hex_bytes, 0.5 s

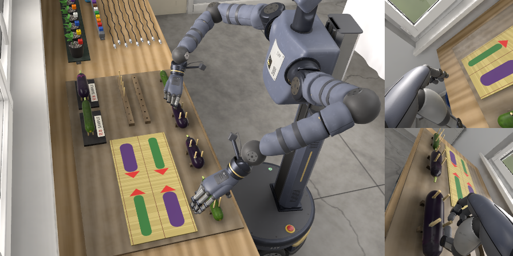R 2 1216 1406, -9 99 -12, -10 -13 -99, 4, tips 18 33 106, 18 59 108, 7 45 64, -10 42 57, -22 42 51. L 126 1069 806, 0 100 0, 94 0 34, 96, tips 15 12 123, 21 -106 124, 4 -106 125, -13 -107 122, -28 -104 102. Base. Camera 2042, 4 69 72, 100 -6 0

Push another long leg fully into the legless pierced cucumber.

56D72D7148227BBA70F447F580580C7FE81A7FF8007E38758047D385F80A7DE850800800800800800800000800800800800800800800800800800800800800800800800800800
